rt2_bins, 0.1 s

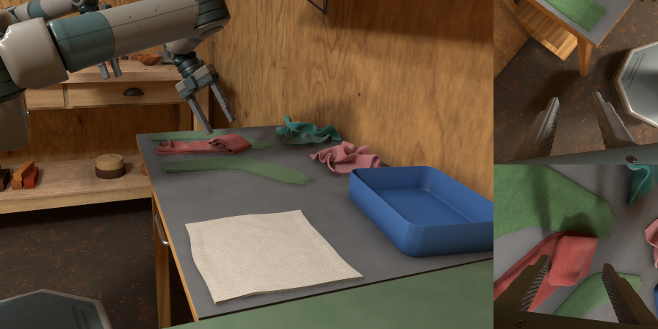R 633 -52 870, 30 -46 -83, 45 -70 55, 79. L 421 335 971, 19 -29 -94, -82 -57 0, 48. Base. Camera 76 -1135 1203, 48 80 -35, 86 -51 3

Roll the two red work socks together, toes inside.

0 128 127 129 139 134 129 91 128 128 128 128 128 128 159 128 128 128
